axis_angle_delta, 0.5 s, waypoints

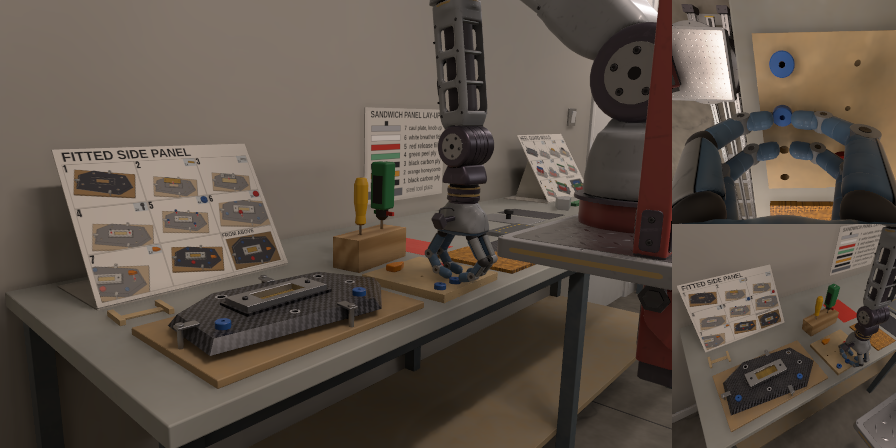R 510 -36 20, 1 0 -100, 100 6 1, 16, tips 19 -17 130, 18 15 130, -18 13 129, -18 -13 129. Camera -37 820 311, 71 -68 -18, -69 -72 0

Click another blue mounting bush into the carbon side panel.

position: 0.9 1.3 4.3; rotation: -0.04 -0.06 -1.00 0.5; gripper: 0.1; thumb: 0.0 0.8 -0.3; index: 0.0 -1.0 -0.4; middle: 0.0 -0.7 -0.3; ring: 0.0 0.7 -0.3
